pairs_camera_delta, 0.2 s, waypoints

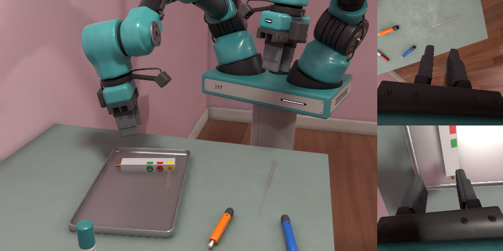R -128 0 915, 21 90 39, -1 40 -92, 46. L 182 -127 858, -13 93 33, 80 -10 59, 22. Camera 476, -1 -91 -41

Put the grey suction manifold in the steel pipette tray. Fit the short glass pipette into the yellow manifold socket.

R: position x=-3 y=-26 z=+5 rotation rx=+0.1 ry=+0.0 rz=-0.1 | L: rotation rx=+0.0 ry=+0.1 rz=-0.1
